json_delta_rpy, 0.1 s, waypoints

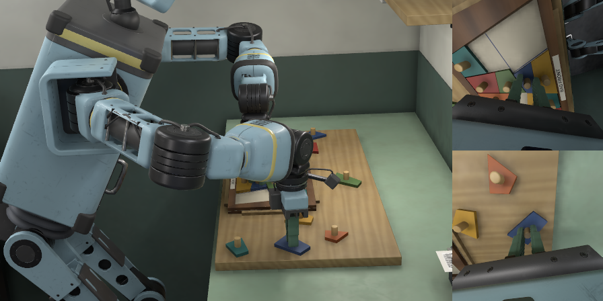R 455 -316 41, -1 0 -100, 8 -100 0, 13. L 401 -13 49, 0 0 -100, -81 59 0, 21. Base. Camera 324 -1715 799, 0 93 -37, 100 -2 -6

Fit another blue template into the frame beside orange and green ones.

{"right": {"position": {"x": 0.2, "y": 3.4, "z": 20.4}, "rotation": {"roll": -0.1, "pitch": 0.0, "yaw": -0.7}, "grip": 0.06}, "left": {"position": {"x": 1.6, "y": 2.8, "z": 18.2}, "rotation": {"roll": 0.1, "pitch": 0.0, "yaw": 0.6}}, "base": {"forward": -0.5, "left": -0.5, "turn_left": 0.0}}
